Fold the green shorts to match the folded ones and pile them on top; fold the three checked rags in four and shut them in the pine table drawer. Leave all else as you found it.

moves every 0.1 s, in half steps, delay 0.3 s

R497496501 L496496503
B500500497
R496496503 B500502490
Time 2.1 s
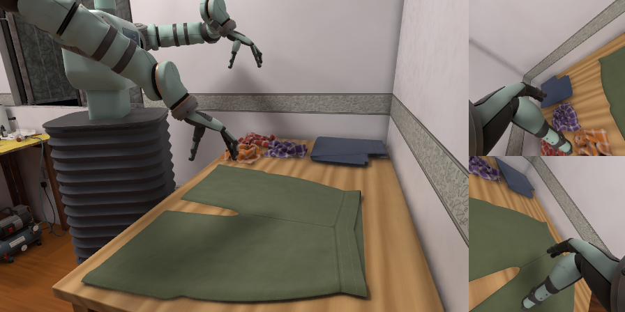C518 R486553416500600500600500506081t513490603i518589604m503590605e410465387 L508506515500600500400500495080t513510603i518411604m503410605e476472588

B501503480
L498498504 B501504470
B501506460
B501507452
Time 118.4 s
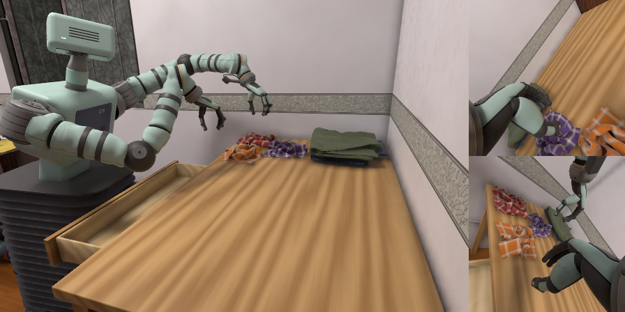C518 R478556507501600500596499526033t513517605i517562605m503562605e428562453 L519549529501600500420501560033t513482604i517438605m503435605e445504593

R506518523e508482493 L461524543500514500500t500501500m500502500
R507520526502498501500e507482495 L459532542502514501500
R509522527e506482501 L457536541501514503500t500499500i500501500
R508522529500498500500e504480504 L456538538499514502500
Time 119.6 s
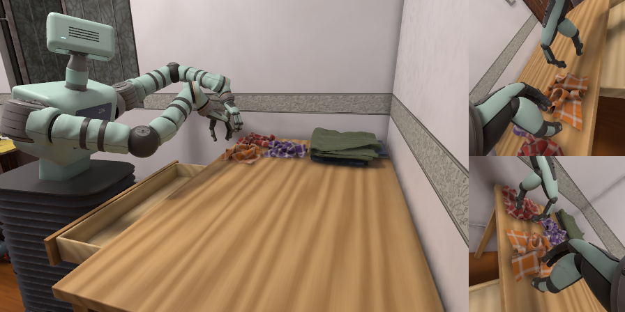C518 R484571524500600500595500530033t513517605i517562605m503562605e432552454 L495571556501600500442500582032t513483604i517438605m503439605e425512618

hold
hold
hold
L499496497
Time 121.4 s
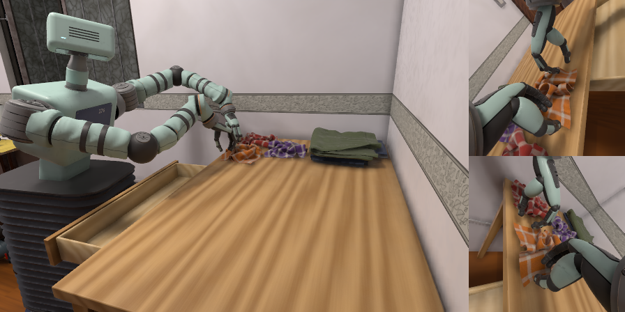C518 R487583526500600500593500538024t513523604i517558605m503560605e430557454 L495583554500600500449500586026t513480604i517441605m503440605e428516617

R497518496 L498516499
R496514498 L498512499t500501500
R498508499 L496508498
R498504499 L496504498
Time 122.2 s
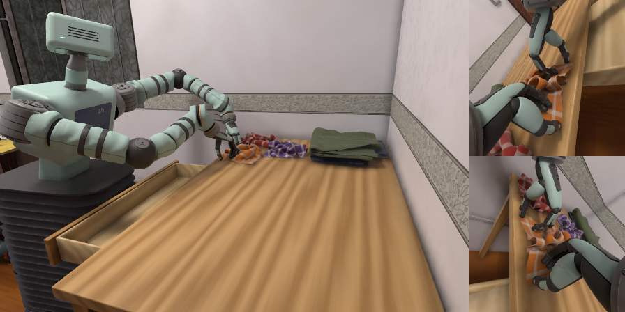C518 R488591527501600500592499540026t513520605i517558605m503558605e429561454 L495591554500600500450500587028t513481605i517440606m504441605e431520616

Ri501501501m500502501
Rt500502500i500499501m500499501 Lt500498500i500502500m500502501
Rt501509498i500495499m500498500 Lt501492499i500506500m500502500
Rt502519495i499489497m500495499 Lt502482495i499512497m500505498
R496504498t502522493i500486496m500493498 Lt503474491i499517494m500508497
Rt501518493i500488496m500494498 L498498499t502482494i499512496
Rt501512495i500492497m500495499 Lt500492498i500506499m500504500
Rt500504499i500496499m500497500 Lt498516505i501491503m500496502
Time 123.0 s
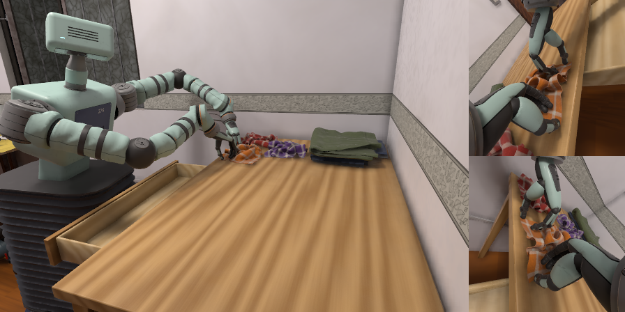C518 R488591527501600500592499540015t513527603i517554604m504556604e429561454 L495591554500600500450500587018t513475604i518446605m504443605e431520616

Lt499514505i501493503m500497503
Ri499495499 Lt499512504m500498502
Rt501504499i499495499m500498501 Lt500503501i500500501m500501501
Rt501505499i499495499 Lt500496500i500502500
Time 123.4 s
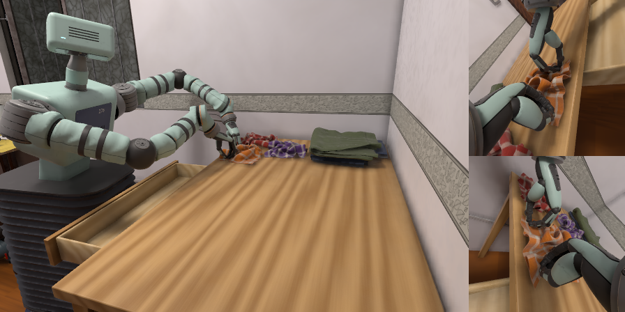C518 R488591527501600500591499540000t514539600i518548603m504550602e429562454 L495592554500600500450500587000t514463601i517453603m504448603e431520616

Rt501504499i500496499m500498500 Lt501486496i499508497m500504498
Rt500502500i500497499m500499500 Lt502480493i499512496m500506498
Rm500499500 Lt502481492i499512495m500506497
Rt501505498i500495498m500498500 Lt502484492i500510496m500506498
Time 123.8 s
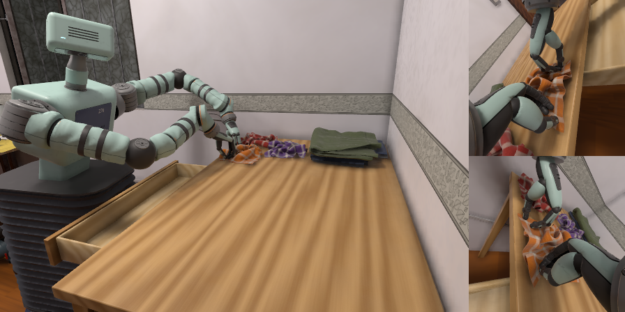C518 R488591527501600500591499540000t514540600i517546603m504548603e428562454 L495591554500600500450500587012t513472604i518448605m504447605e431520616

Rt502508497i500493498m500497500 Lt502490495i500509496m500503499
Rt503517491i499487494m500494498 Lt500510504i501499502m500499503
Rt503519489i499485493m500494497 Lt501502501i500502499m500498501
Rt503518490m500494498 Lt500509504i500497502m500498502
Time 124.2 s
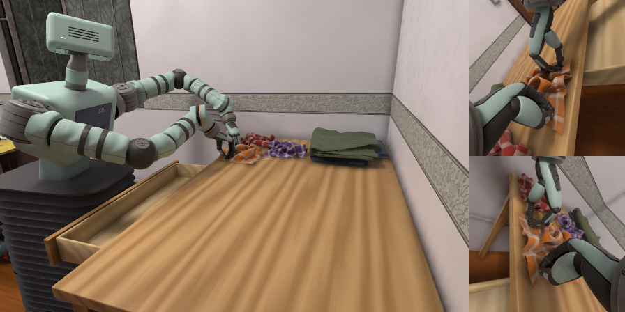C518 R488591527501600500591499540000t513539601i517546603m504547603e429562454 L495592554500600500450500587000t512459600i517454603m503454602e431520616

Lt501501501i499500500m500499500
Rt504516491i499485493 Lt502491497i499506498m500503499
Rt504517491i498485493m501495498 Lt500499501i500502501m500503501
Rt504517490m501494497 Lt500500501i501502501
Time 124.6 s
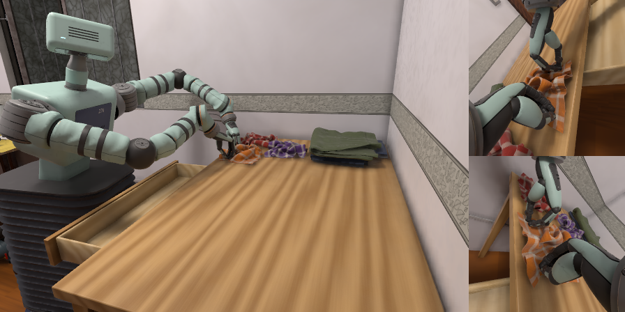C518 R488591527501600500592499540000t512543600i518545603m503544603e429562454 L495591554500600500450500587000t513465603i518453604m503452604e431520616

Lt500501502i501502501m500503501
Rt505518490i499484492 Lt500497501i500505500m500505501
Lt500496500i500505499m500505500
Lt500495500i500506499m500505500
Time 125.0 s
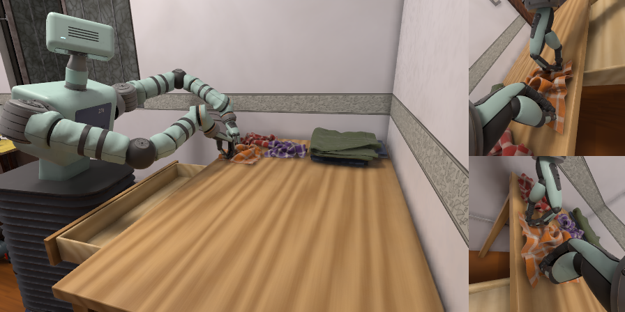C518 R488591527501600500592499540000t512543600i518544604m504544603e429562454 L495591554500600500450500587000t513465604i518455605m503455605e431520616

Rm500493497 Lt501491497i499506498m500503498
Rt505518489 Lt502478491i498515494m501507496
Lt504467483i497522489m501511494
Lt505465481i497523487m501511494
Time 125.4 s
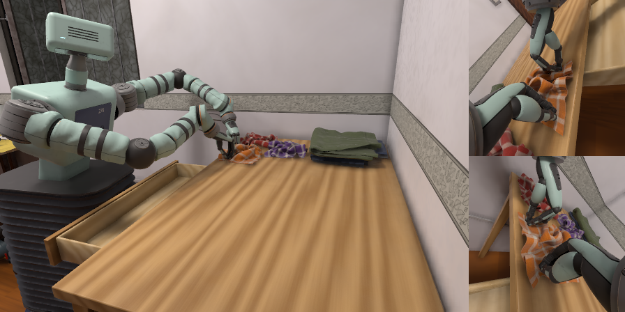C518 R488591527501600500592499540000t512543600i517544604m504544603e428562454 L495591554500600500450500587000t513464606i519457606m503460606e431520616

Ri499484492
Rt501492504i500502502m500501502
Rt501495504i500500502m500498502 Li497520489
Ri500499502 Li497519489
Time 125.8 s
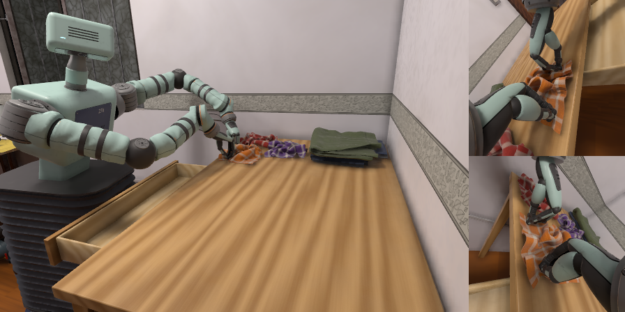C518 R488591527501600500591499540000t511543600i517544604m503544603e429562454 L495591554500600500450500587000t511460604i518460605m504462605e431520616

Rt501500502i500496500m500496501 Lm501510494
Rt501502501i500495499m500495500
Rt502507498i499494498m501497499
Rt503520492i498484493m501492496
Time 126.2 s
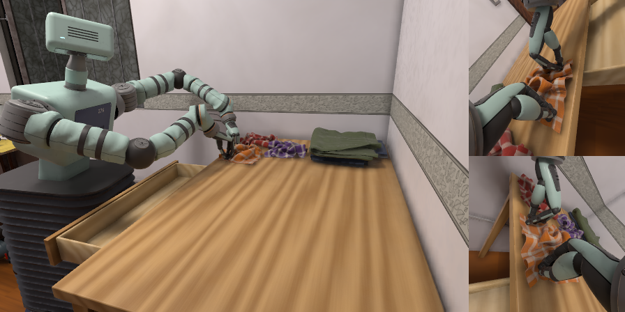C518 R487591527501600500591499540000t511538604i518544606m503542605e429561454 L495591554500600500450500587000t511459604i518461604m503462605e431520616

Rt505532483i497477488m502488493
Rt506533482i497476487
hold
hold
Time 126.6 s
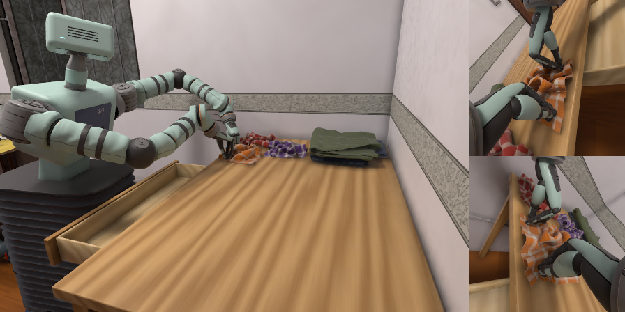C518 R488591527501600500591499540000t511540604i518542606m503539605e429561454 L495591554500600500450500587000t511459604i518461604m504462605e431520616

R496498498 L498494499
R496494498 L498490499
R496488498m502490494 L499486497
R496482498t506527484 L496482498
R496480498t504518490i498486492m501495496 L496480498t504479489i498513493m501505496
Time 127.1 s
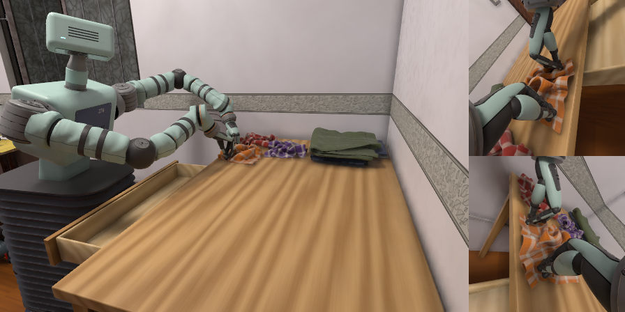C518 R488591527501600500592499540000t511544603i518540605m503538605e429561454 L495591554500600500450500587000t511459604i518461604m504462605e431520616

R496480498t502506497i499493497m501499498 L496480498t502491497i499505498m500501499
R496480498t502490501i500505500m500508501 L496480498t501508500i500491501m499492500
R496482498t502492502i500503501m501504501 L496480498t501505500i500498500m498497500
R496482500t501487502i499505500m500508501 L496480498t501510501i499494500m500492501
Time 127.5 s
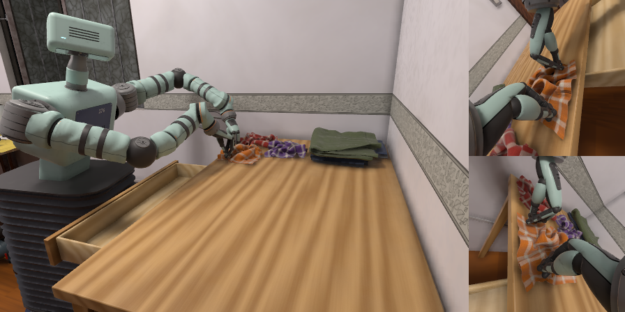C518 R488588527501600500592499540000t511545603i518540605m503537605e429560454 L495588554500600500450500587000t512459604i518461605m504461605e430519617

R496480500t501490503i499501500m500504501 L496482498t501505501i500498500m500497502
R496482500t500484502i500507500m500509501 L496484500t501509500i500496499m500492501
R496484498t500489502i500503500m500506501 L496484500t501502500i501496500m500499500
R496488498t500484502i501507500m500509501 L496486498t501506500i500490501m500494500
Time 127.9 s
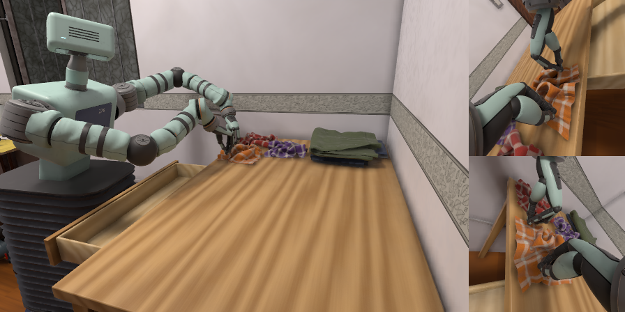C518 R487585527501600500592499540000t512543602i519545606m503541604e430559454 L495585554500600500450500587000t511463604i518458605m503457604e429518617

R496492498t500486500i500510500m500512500 L496490498t501510500i500487500m500490500
R496494498t500484500i500515500m500516500 Lt500515500i499484500m500485500
Rt500487500 Lt500513500i500487499m500487500
Ri499507500 Lt500509500
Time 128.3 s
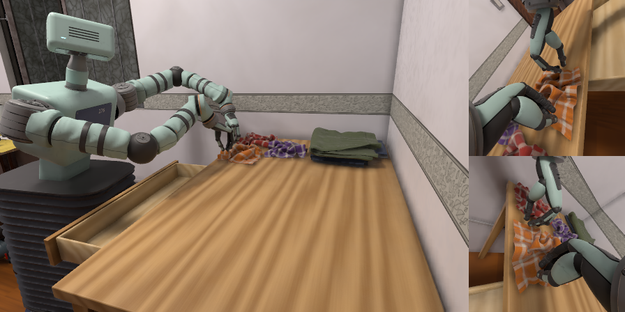C518 R487582527501600500592499540005t512531604i519549605m503548605e430557454 L494582554500600500450500587004t512469604i518453606m503452605e428517617

hold
hold
R496504498t501500501 L499504502500502500500
R496510498501504498500t501501501i500499500m500499501 L501510503t500499500i500501500m500501500
